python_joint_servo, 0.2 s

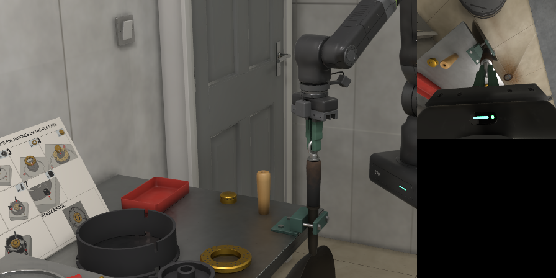R joints -27 26 96 0 58 -170, 470 134 223, 0 0 -100, -29 96 0, 7. Torso joints 491. Base. Camera 1131 1500 688, -27 -92 -28, -96 29 -3
arm.servo_j([-0.467, 0.460, 1.667, -0.001, 1.015, -2.965])
arm.gripper.move(0.007)
torso.move(0.491)
base.move(0.000, 0.000, 0.000)

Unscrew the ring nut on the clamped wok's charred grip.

arm.servo_j([-0.466, 0.461, 1.667, -0.001, 1.015, -2.984])
arm.gripper.move(0.047)
